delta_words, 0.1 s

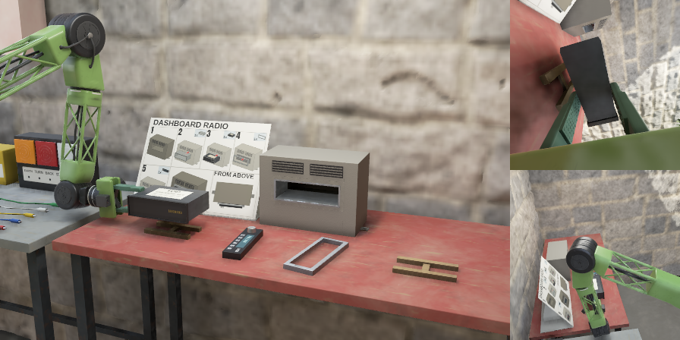R -318 465 1481, 92 -4 -39, -4 -100 2, 50. Base. Camera 550, 0 25 97, 100 1 0

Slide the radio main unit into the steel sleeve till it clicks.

R right 30 up 9 near 2 tipright 1 close 9 B500500500
